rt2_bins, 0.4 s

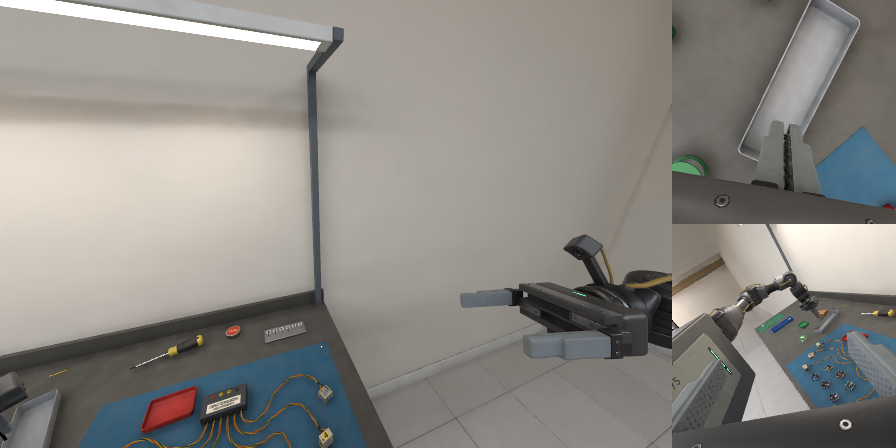R 397 -174 461, -11 99 -7, 96 9 -28, 110. L 374 738 112, 15 22 -96, 88 -47 3, 4. Base. Camera 143 10 669, 94 9 -32, 10 -99 0

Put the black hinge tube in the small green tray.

0 128 128 128 128 128 128 0 76 186 120 123 133 155 255 128 128 128
